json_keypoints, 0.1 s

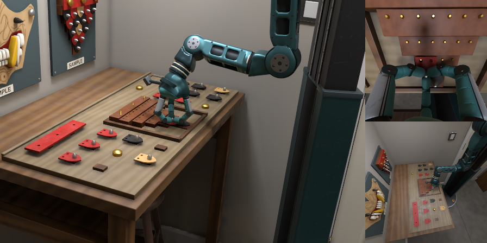R 335 -36 27, 0 0 -100, -79 -61 0, 7, tips 0 -12 136, 10 6 136, -10 6 136. Base. Camera 329 1295 601, -2 -92 -39, -100 -1 7
{"arm": {"points": [334.8, -36.3, 147.0, 345.3, -28.0, 27.0, 323.9, -44.4, 27.0], "thumb": [0.0, -11.8, 135.6], "index": [10.4, 6.0, 135.9], "middle": [-10.1, 5.8, 135.8]}, "base": [0.0, 0.0, 0.000]}

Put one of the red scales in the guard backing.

{"arm": {"points": [334.7, -36.3, 144.6, 346.1, -27.3, 24.6, 322.9, -45.1, 24.7], "thumb": [0.0, -12.9, 135.6], "index": [11.4, 7.0, 135.9], "middle": [-11.1, 6.9, 135.8]}, "base": [0.0, 0.0, 0.001]}
